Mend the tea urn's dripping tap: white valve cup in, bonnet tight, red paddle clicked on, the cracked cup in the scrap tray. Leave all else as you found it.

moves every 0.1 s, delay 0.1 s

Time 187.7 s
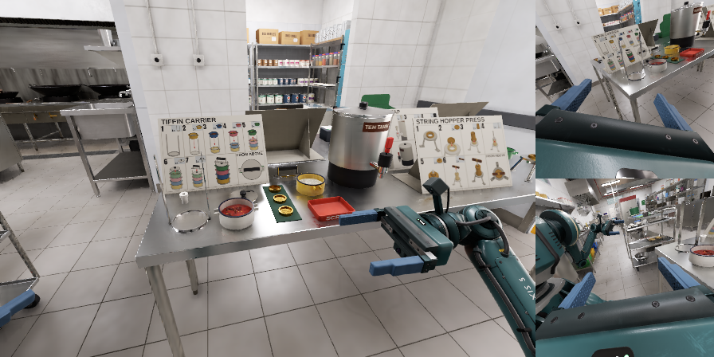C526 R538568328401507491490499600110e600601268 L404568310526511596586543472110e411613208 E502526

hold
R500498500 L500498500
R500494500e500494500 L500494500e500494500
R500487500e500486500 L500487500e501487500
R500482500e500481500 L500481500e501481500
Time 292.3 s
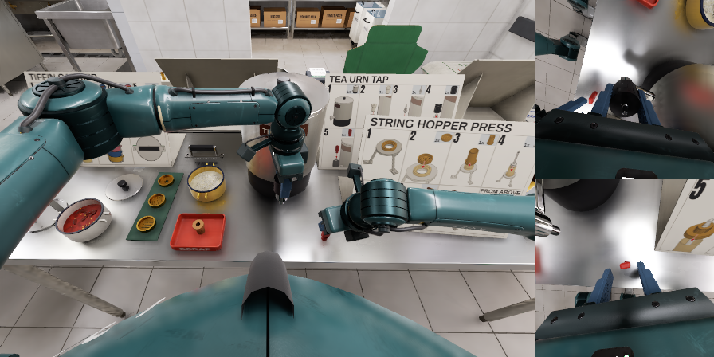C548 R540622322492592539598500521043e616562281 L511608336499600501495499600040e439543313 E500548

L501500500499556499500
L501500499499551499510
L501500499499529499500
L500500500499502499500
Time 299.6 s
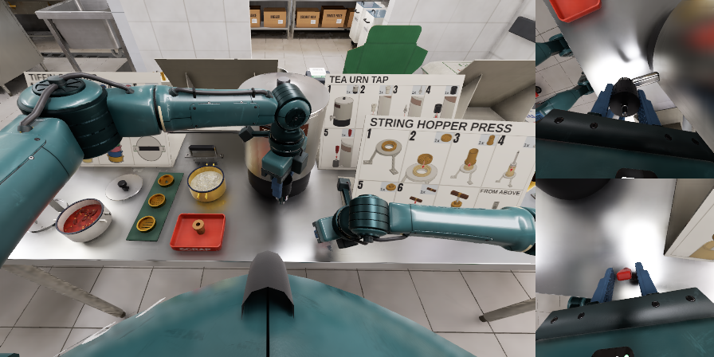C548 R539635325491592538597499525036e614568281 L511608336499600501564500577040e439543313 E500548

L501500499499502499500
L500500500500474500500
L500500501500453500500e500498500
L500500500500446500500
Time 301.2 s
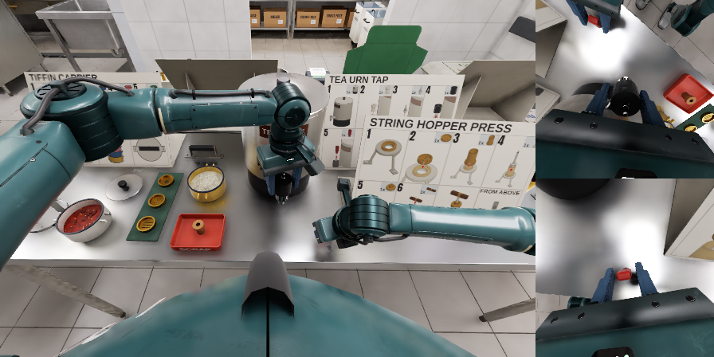C548 R539635325491592538597499525036e614568281 L511608336500600500409500459050e439544313 E500548

L500500500
L500500500500499500500
hold
R500500500500500501473 L500500500500501500483
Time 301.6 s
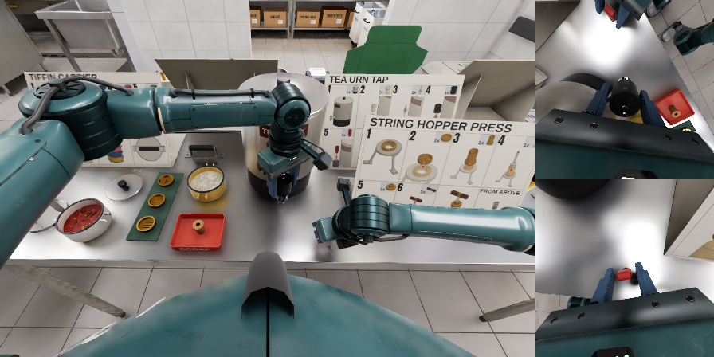C548 R539635325491592538597500525036e614568281 L511608336500600500418500443050e439544313 E500548

L500500500500503500500
L500500500500509500500
L500500500500527500500
L501500500500546500500
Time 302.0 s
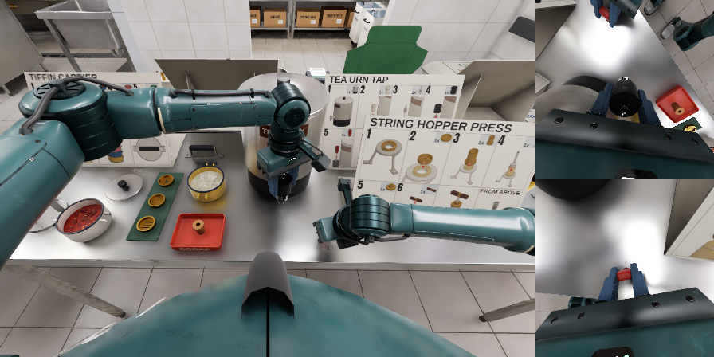C548 R539635325490592538597500525021e614567281 L511608336500600500411500454042e439544313 E500548

L501500500500554499500e500499500
L501500500500556499500
L501500500500556499500
L501500500500556499500e499498500
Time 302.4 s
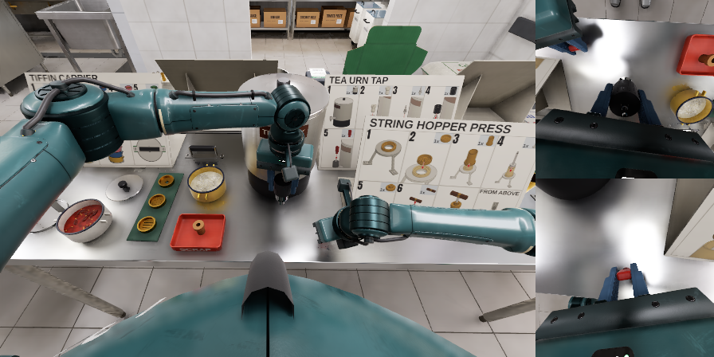C548 R539636325490592538597500525021e614568281 L511609336500600500403500523041e439544313 E500548

L501500500500556499500
L501500500500556499500
L501500500500556499500e499498500
R500499500 L501500500500556499500
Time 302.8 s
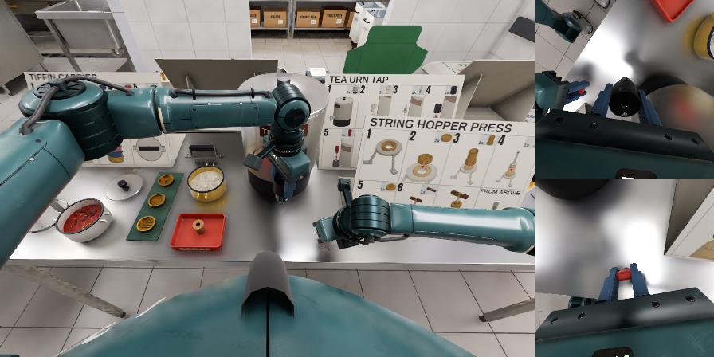C548 R539635325490592538597500525021e614568281 L511609336499600500454499589041e439544313 E500548

R500494500 L501500500500556499500
R500488500 L501500500500556499500
R501477500e503486503 L501500500500555499500e500498499
R502466500 L501500500500551499510
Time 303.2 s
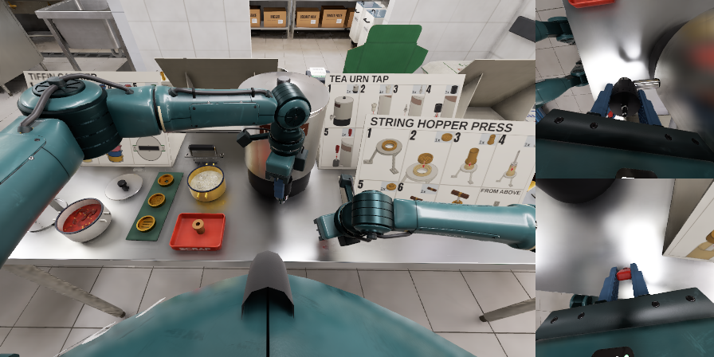C548 R539631324490592538597500525021e614566281 L511608336499600501547500588041e439543313 E500548

R505458500500501499500 L501500499499529499509
R509455499500503499500 L501500499499502499500
R514455499500507500500 L500500501500474500500
R519456500500511500500 L499500501500454500500e499500500
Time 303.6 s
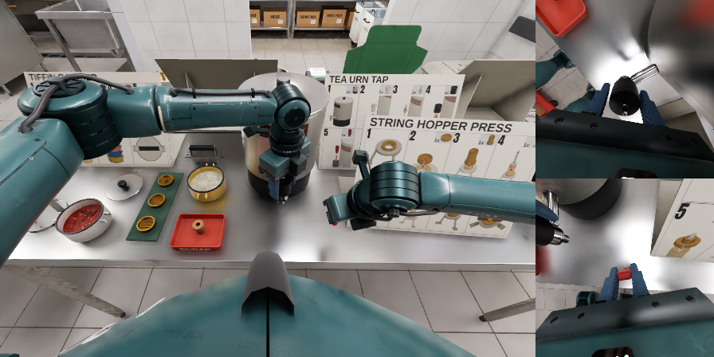C548 R542612324492592539598500521021e617558281 L511609336500600500569500573050e439543313 E500548

R522457500499513499500 L500500500500446500500
R523458499499513499500 L500500500500444500500
R522462499500512500500 L500500500499444500500e500500500
R520467499500510500500 L500500500499444500500
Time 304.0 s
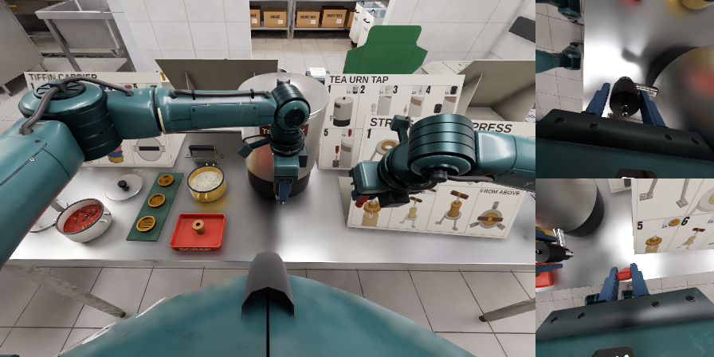C548 R551593324499592539600500502021e622549277 L511609336500600500493500600050e439544313 E500548

R514476500500507499500 L500500500500444501500
R508486500500505499500 L500500499500444501500e500498500
R504494500 L500500500500445500500
R501498500 L500500500500445500500
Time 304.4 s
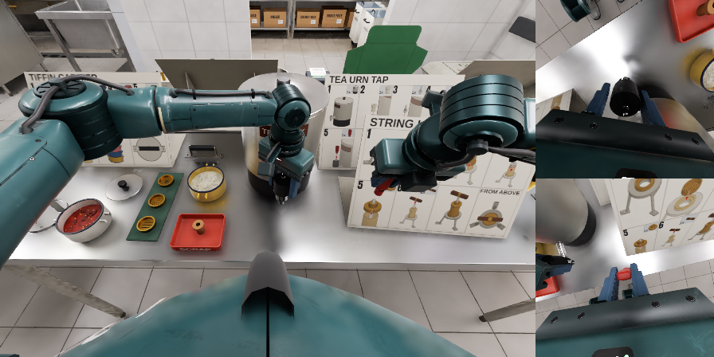C548 R557584323503592539600500492021e624544275 L511608336500600500420499560050e439543313 E500548

L500500500499444500500
L500500500499444500500e500499500
L499500500500444500500
L500500500500449500483
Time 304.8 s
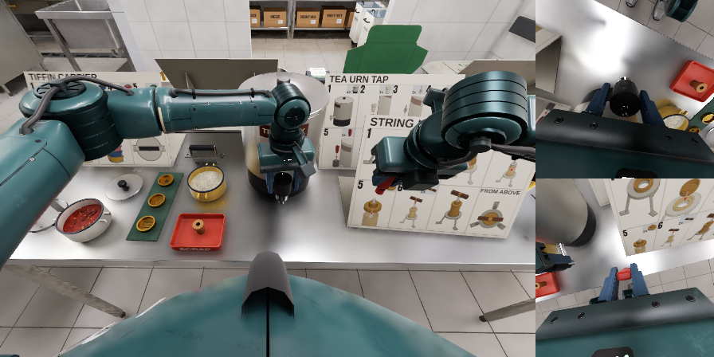C548 R557583323503592539600500492021e624544275 L511608336500600500401500489050e439544313 E500548

L500500500500471500500
L500500500500498500500
L501500500500526500500
L500500500500547500500e500496500
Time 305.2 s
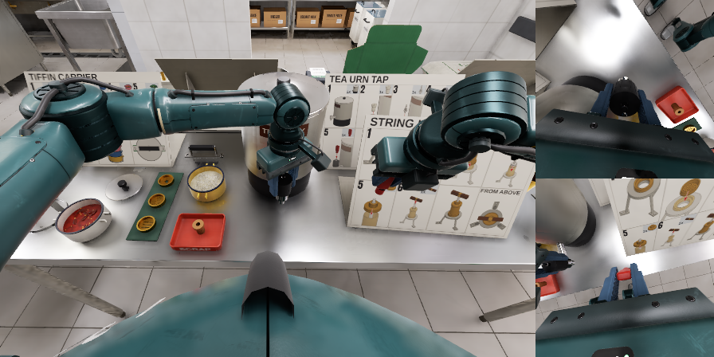C548 R557583323503592539600500492021e624544275 L511608336500600500412500453041e438544313 E500548

L501500500500555500500
L501500500501556500490
L501500500500556499500
L501500500500556499500e500499500
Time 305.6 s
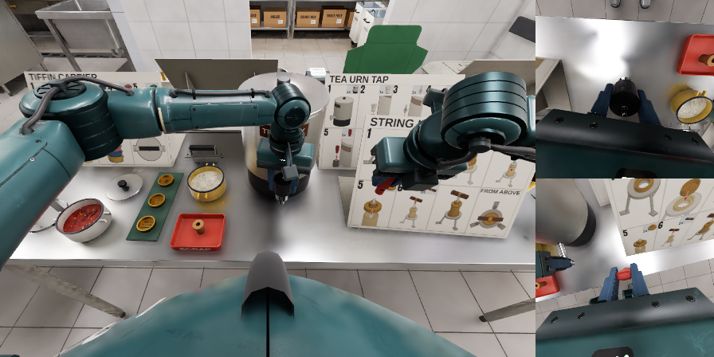C548 R557583323503592539600500492021e624544275 L511608336500600500406500534041e439544313 E500548

L501500500501556499500
L501500500500556499500e499496500
L501500500500555499500
L501500500500555499500
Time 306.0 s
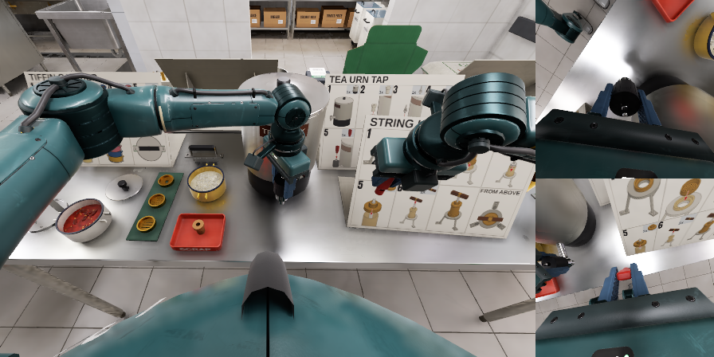C548 R557583323503592539600500492021e624544275 L511608336499600500464499593041e439543313 E500548

L501500500500556499500
L501500500500556499500e499500500
Re500496500 L501500500500556499500
L501500500499552499510
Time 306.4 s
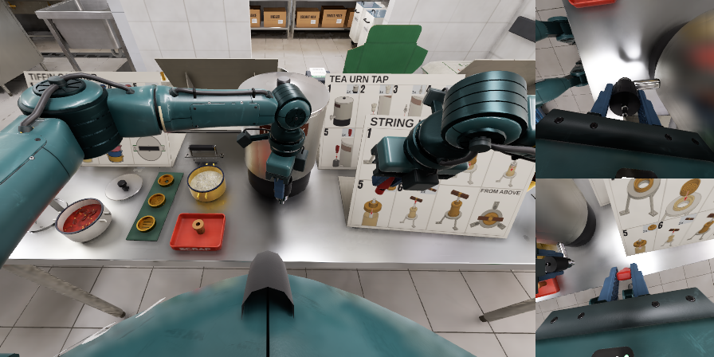C548 R557583323503592539600500492021e624544275 L511608336499600501546500589041e439543313 E500548

L501500500499529499500
L500500500500502499500
L500500500500474499500e498499500
L500500500500453500500
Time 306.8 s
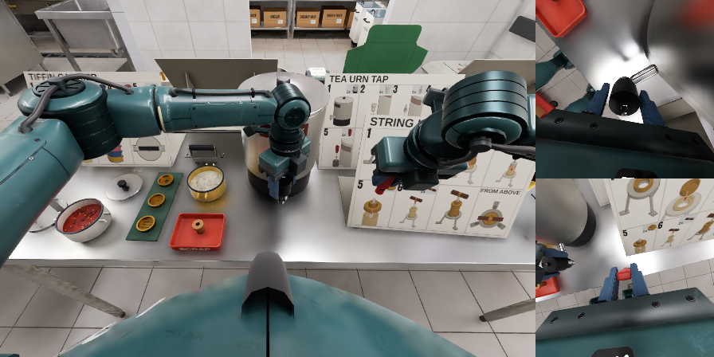C548 R557583323503592539600500492021e624543274 L511608336500600500569500572051e439543313 E500548

L500500500500445501500
L500500500499445500500e500498500
L500500500499445500500
L499500500500444500500
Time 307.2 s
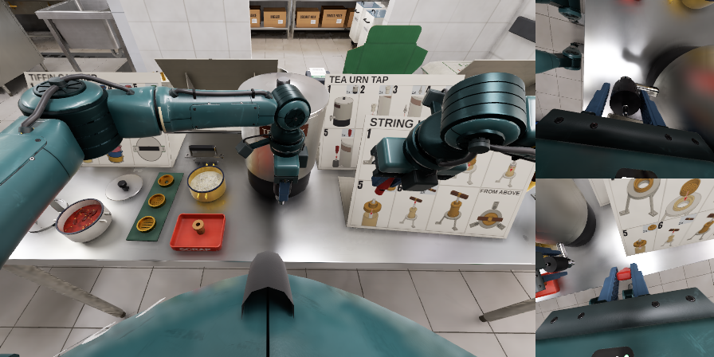C548 R557584323503592539600500492021e624544274 L511609336500600500494500600051e439544313 E500548

L500501500500444500500
L500500500499444500500e500501500
L500500500499444500500
L500500500500445501500
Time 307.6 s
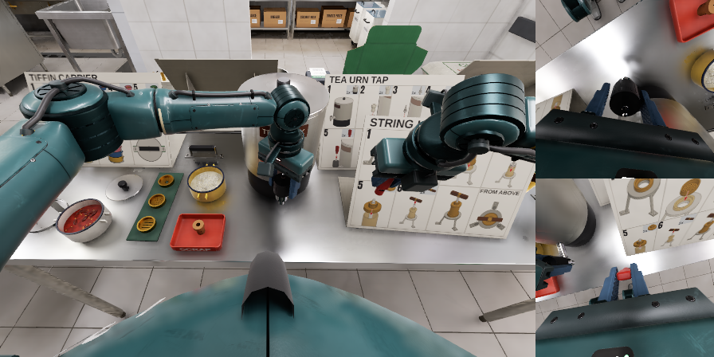C548 R557584323503592539600500492021e624544274 L511609336500600500420500560051e439544313 E500548

L500500500500445501500e501500500
L500500500500444500500
L500500500500444500500e499499500
L500500500500448500500
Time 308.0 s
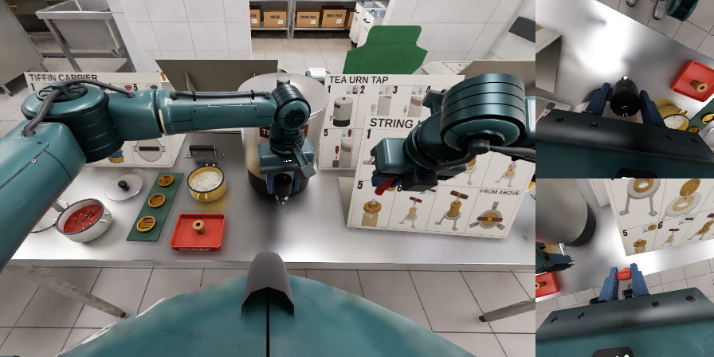C548 R557584323503592539600500492021e624544274 L511609336500600500401500489051e439545313 E500548

L500500500500468500500
hold
L500500500500499500500
L500500500
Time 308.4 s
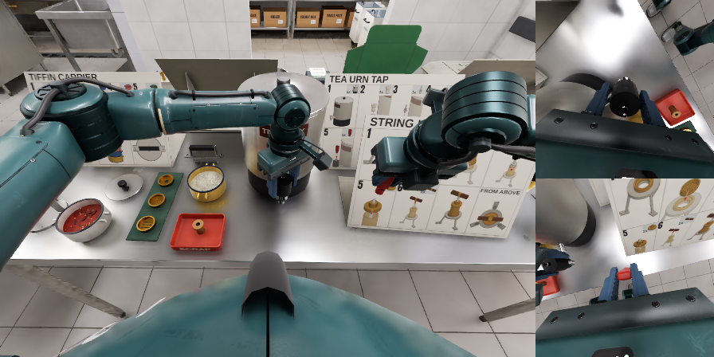C548 R557583323503592539600500492021e624543274 L511609336500600500418500443051e439544313 E500548

L500500500500500500481
hold
hold
hold
L500500500500503500500
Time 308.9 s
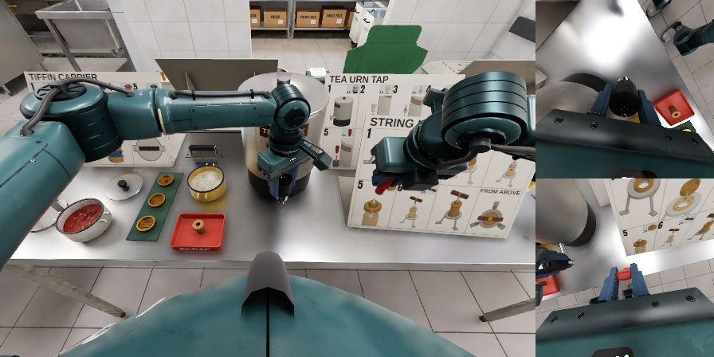C548 R557583323503592539600500492021e624543275 L511609336500600500418500443041e439544313 E500548

L500500500500516500500
L500500500500529500500
L500500500500535500500e500497500
L500500500500536500500
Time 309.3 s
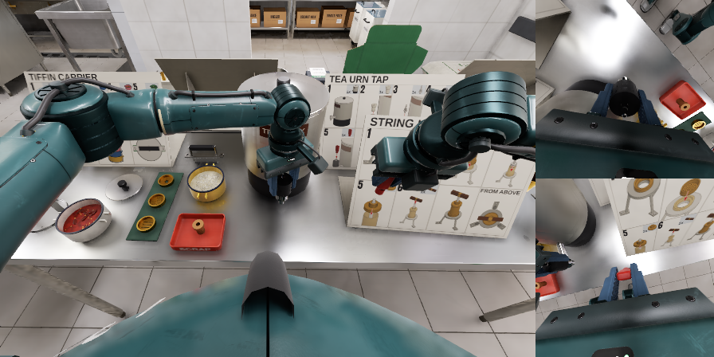C548 R557583323503592539600500492021e624543274 L511609336500600500409500458041e439545313 E500548

L501500500500536500500
L501500500500536499500
L501500500500536499500e499497500
L501500500500536499500
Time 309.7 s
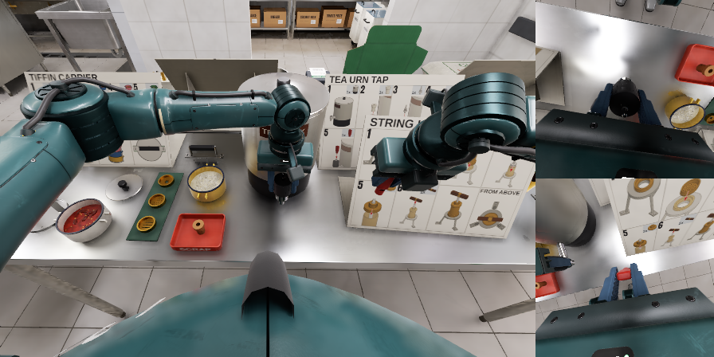C548 R557584323503592539600500492021e624543274 L511609336500600500401500512041e439545313 E500548

L501500500500536499500
L501500500500536499500
L501500500500536499500
L501500500500534499500
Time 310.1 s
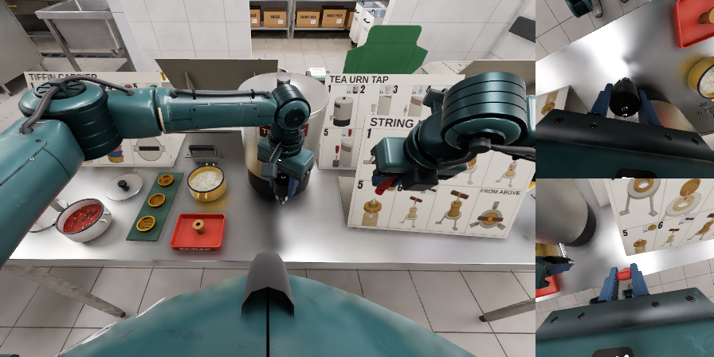C548 R557583323503592539600500492021e625543274 L511609336499600500426499567041e439544313 E500548

L500500500500491500500
hold
hold
hold
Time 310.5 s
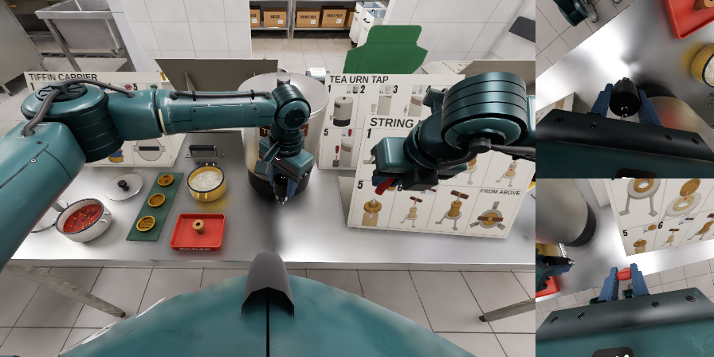C548 R557583323503592539600500492021e624543274 L511609336499600500431499573041e439545313 E500548

hold
L500500500500505500500
L500500500500511500500
L500500500500513500500e499495500
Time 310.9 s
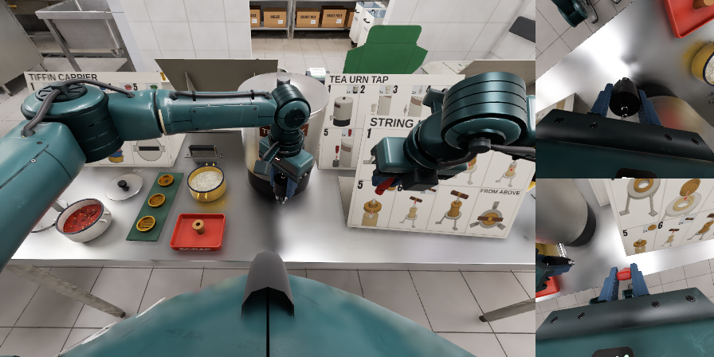C548 R557583323503592539600500492021e624543274 L511609336499600500432499574041e439545313 E500548

L500500500500514500500
L500500500500513500500
L500500500500510500500
L500500500500506500500
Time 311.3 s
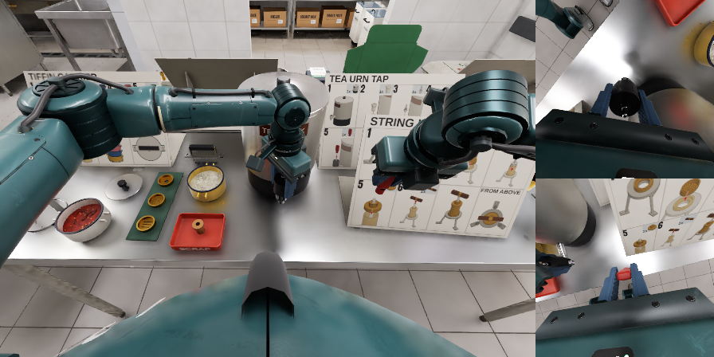C548 R557583323503592539600500492021e624543274 L510608336499600500449499586041e439543313 E500548

hold
hold
L500500500500502500519
hold
hold
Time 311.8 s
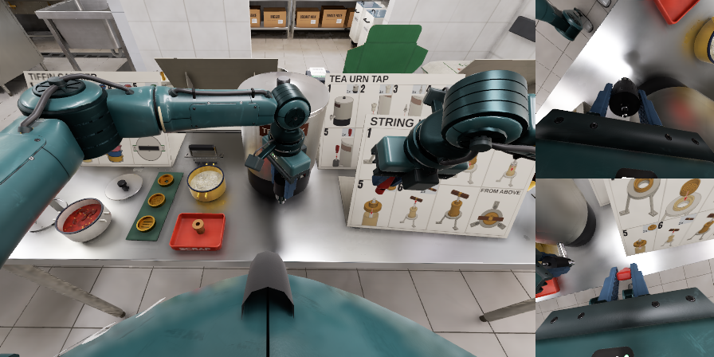C548 R557583323503592539600500492021e624543275 L510608336499600500451499587043e439543313 E500548

hold
hold
hold
L500499500
L500494499
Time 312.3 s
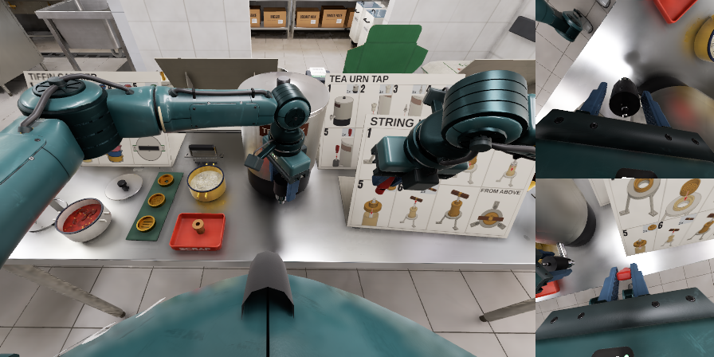C548 R557583323503592539600500492021e624543275 L511608336499600500452499588060e439543313 E500548

L500488498
L500479495
R499500500 L500472492
R494500501 L496466486
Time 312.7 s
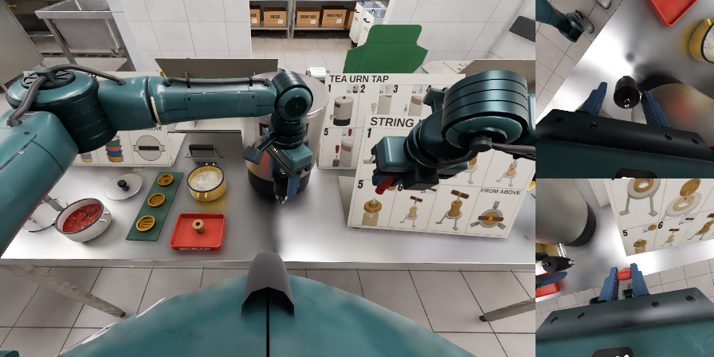C548 R557583323503592539600500492021e624543274 L511601334499600501452499588060e438541313 E500548

R486500502 L489465482501503500500
R474500504 L475473485505516502500
R463500507 L462483489508530506500e468482493
R454500508 L455490492510534507500e460484489
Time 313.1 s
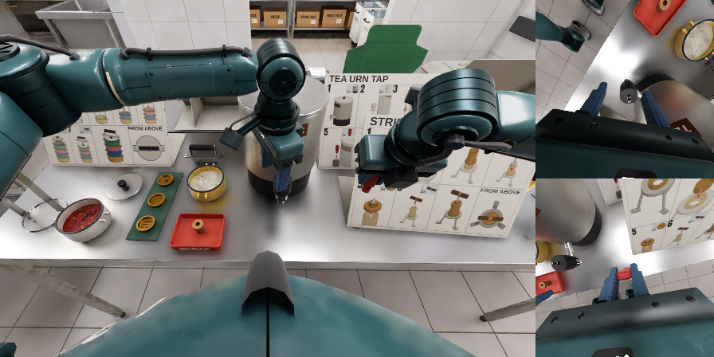C548 R548583325503592539600500492021e620544282 L502588328497600506468493594060e430533312 E500548

R451500508 L453494493510534507500e454488485
R450500509 L452495494510534507500
R450500509 L453494494510534507500
R453500508 L453495494509533507500
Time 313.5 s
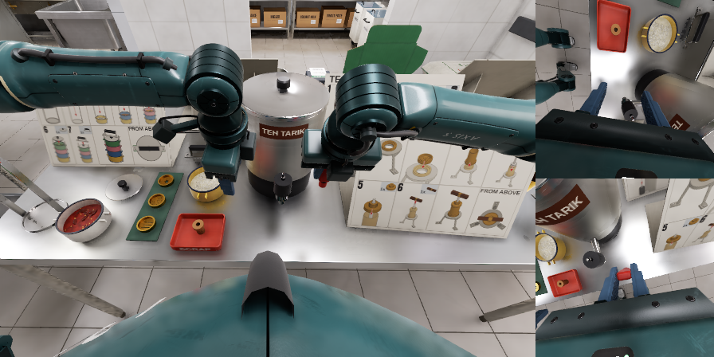C548 R529584328503592539600500492021e601545299 L484586325495597522515479597060e411528306 E500548

R458500507 L454495494509532507500
R470500505 L458495494509530506500
R482500503 L463496494508527505500
R492500501 L474497496506519504500
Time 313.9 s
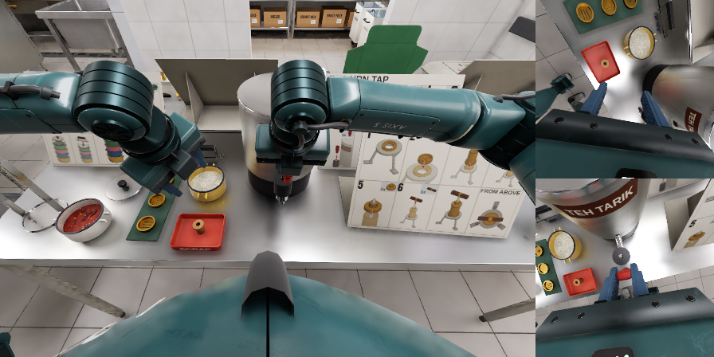C548 R510584331503592539600500492021e583545308 L462583322503592539564469570060e388529290 E500548

L485498498503511503500
L494499499501505502500
L498500500
L500500500500500500500
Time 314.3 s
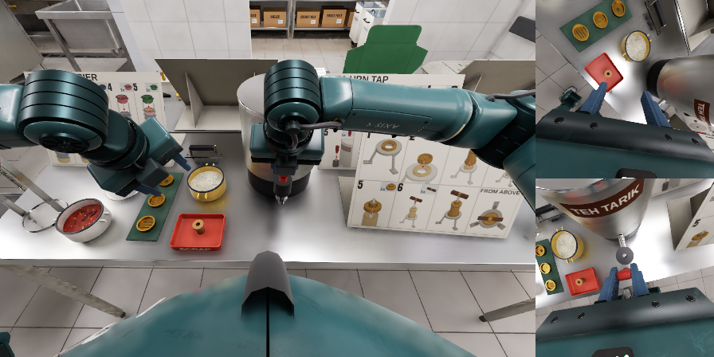C548 R509584331503592539600500492021e581545309 L456582321506591542575468558060e379531279 E500548

L500500500
R500500501
R500500506
R501500512
R501501515
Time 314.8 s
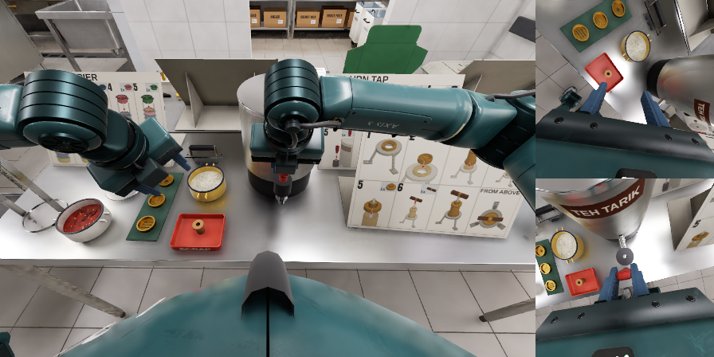C548 R509584332503592539600500492021e581545309 L456582321506591542575468558060e379531279 E500548

R501503516
R501504512
R501505507
R501505503
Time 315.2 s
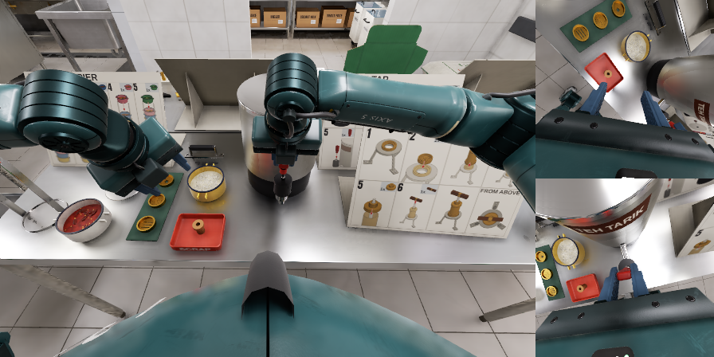C548 R509585339503592539600500492021e582546309 L456582321506591542575468558060e379531279 E500548

R500505500
R500506500
R500506500
hold
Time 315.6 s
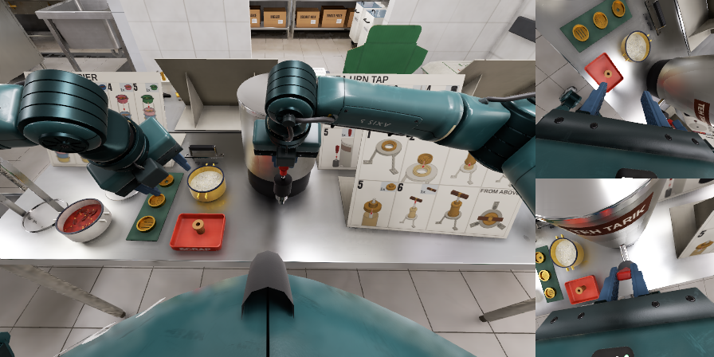C548 R509587339503592539600500492021e582547309 L456582321506591542575468558060e379531279 E500548

hold
hold
R500504500
R500507500
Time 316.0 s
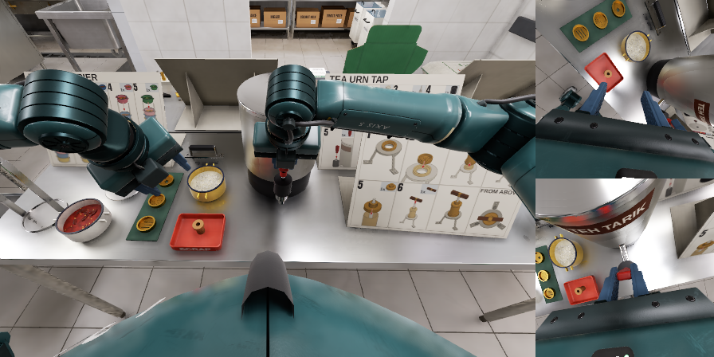C548 R509588340503592539600500492021e582547309 L456582321506591542575468558060e379531279 E500548

R500508500e499500500
R500508500
R500510500
R500512500
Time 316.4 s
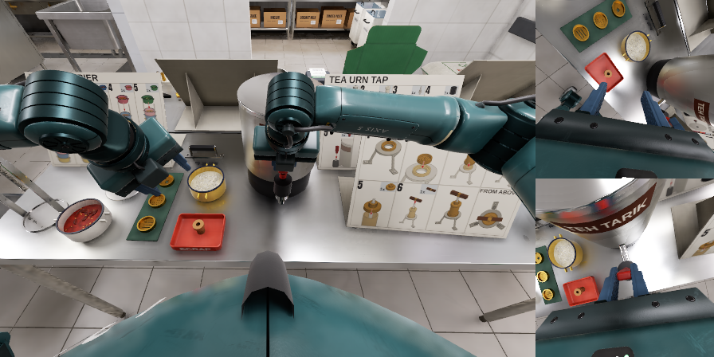C548 R509590340503592540600500492021e582548309 L456582321506591542575468558060e379531280 E500548

R500512500
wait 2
R500508500
R500504500
R500501500
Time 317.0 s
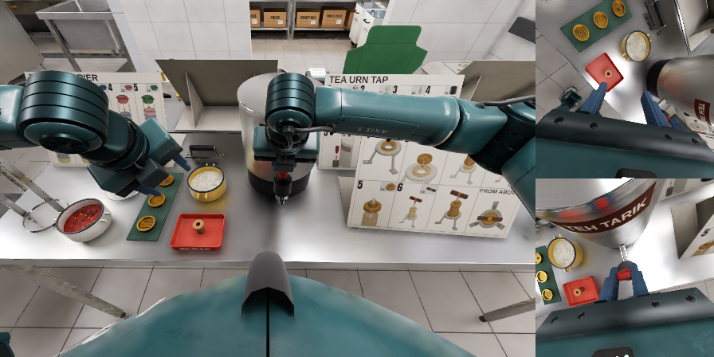C548 R509590340503592540600500492021e582548309 L456582321506591542575468558060e379531280 E500548

R500497500
R500497500500500500500
hold
L500500500
hold
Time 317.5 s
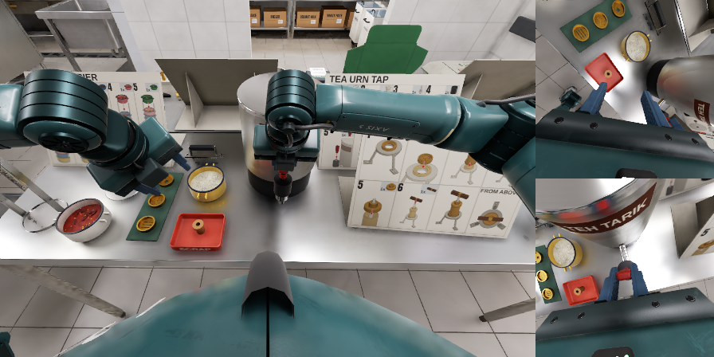C548 R509590339503592539600500492021e582547309 L456582321506591542575468558060e379531279 E500548

hold
R500499500
R500500500500500500525
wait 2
R500501500
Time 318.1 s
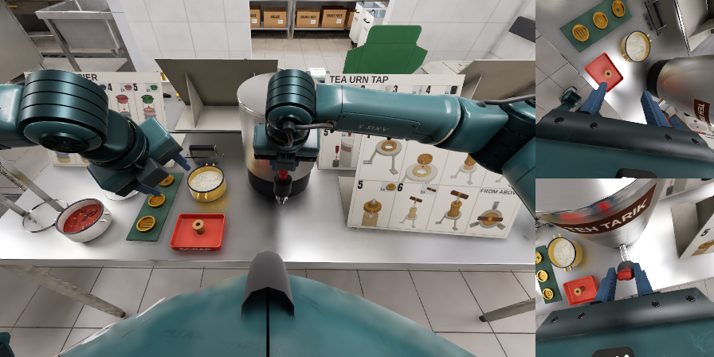C548 R509589340503592539600500492034e582547309 L456582321506591542575468558060e379531279 E500548

hold
hold
R500500499
R500496496
R500490492
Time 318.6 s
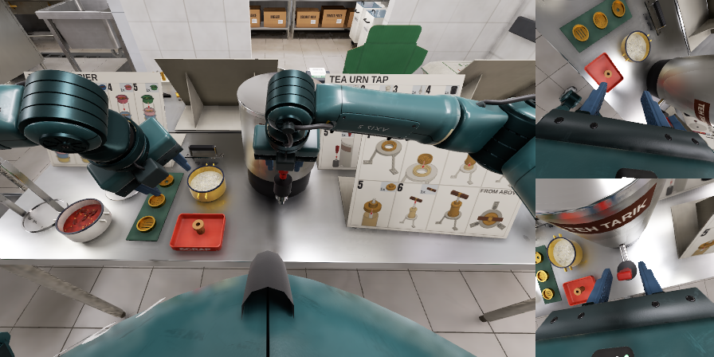C548 R509590339503592539600500492046e582547309 L456582321506591542575468558060e379531279 E500548

R503481486
R510475481501500500500e509479498
R525480482501498499500e526476491 Le499497499
R539488486500497499500e540487483
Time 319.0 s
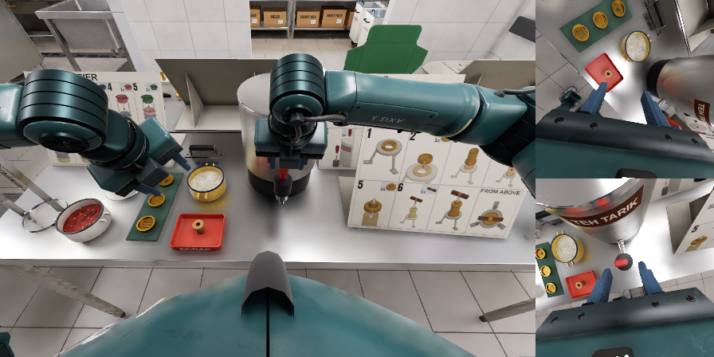C548 R511581333503592540600500492046e584542308 L456582321506591542575468558060e379531279 E500548

R546493489500496500500e547496475
R548496490500496500500e550500469
R547495491501497500500e547501465
R546495491501497500500e545500460
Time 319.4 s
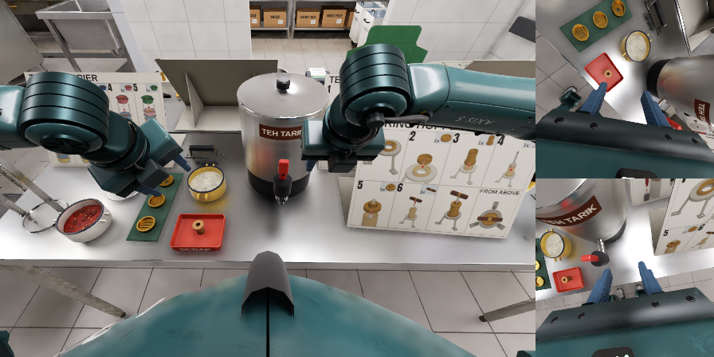C548 R530578328501591541600500498046e604539298 L456583321506591542575468558060e379530279 E500548

R543497492500497500500
R538497493500497500500
R527498495
R516498497500499500500
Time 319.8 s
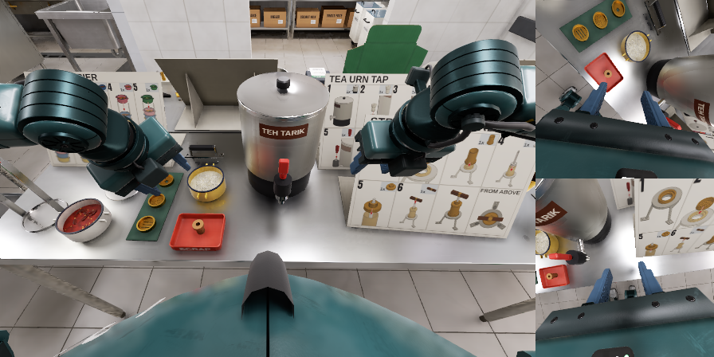C548 R550576324499591542600500503046e621539280 L456582321506591542575468558060e379530279 E500548

R507499499
hold
hold
hold
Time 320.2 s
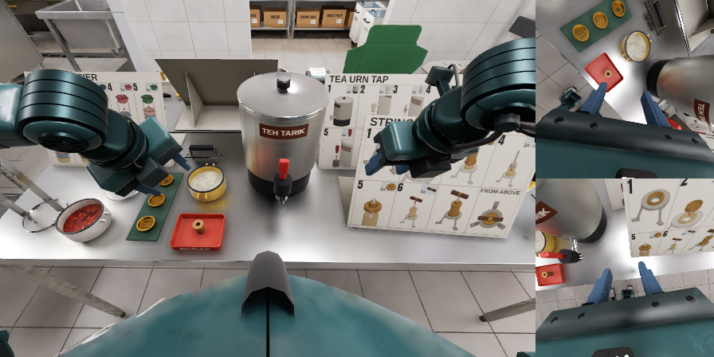C548 R554575323498591542600500504046e624539275 L456582321506591542575468558060e379530279 E500548

hold
hold
hold
hold
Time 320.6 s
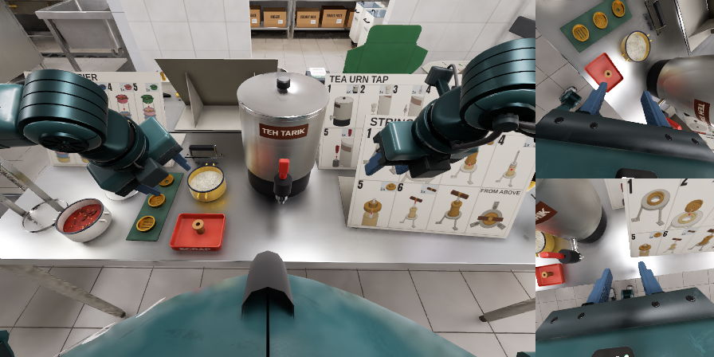C548 R554575323498591542600500504046e624539275 L456582321506591542575468558060e379530279 E500548

hold
hold
